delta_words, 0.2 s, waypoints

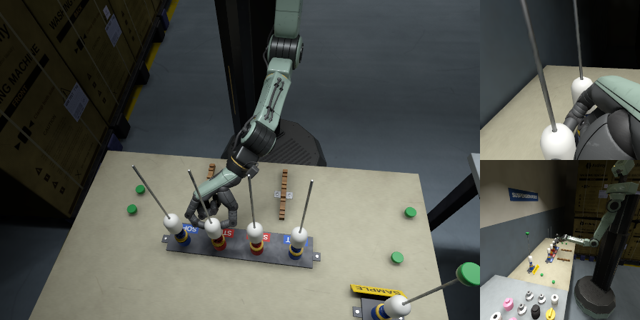R -130 748 291, -2 73 -69, -100 1 3, 20, tips 23 29 129, 23 82 131, 8 54 76, -14 52 67. Base. Camera 888, -7 83 56, 100 8 0

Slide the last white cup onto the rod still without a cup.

R away 6 cw 1 open 2t500499500i500501500m500499501r500500500 B501500500
